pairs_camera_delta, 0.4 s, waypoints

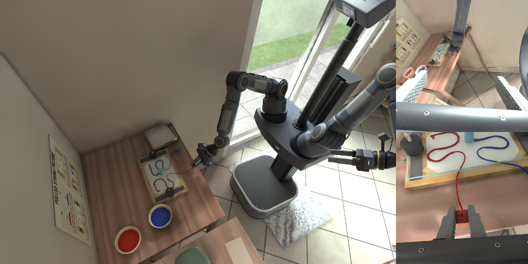R -25 191 1157, -67 64 37, -36 -72 59, 19. L 533 93 815, -81 -5 59, 59 -15 79, 110. Base. Camera 1891, 2 -64 -77

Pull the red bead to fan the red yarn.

R: position x=+141 y=-55 z=+43 rotation rx=+1.6 ry=+4.2 rz=-2.1 grip=-19 | L: rotation rx=-0.1 ry=-0.1 rz=+0.0 | base forward=+0 left=+0 turn_left=+0.0
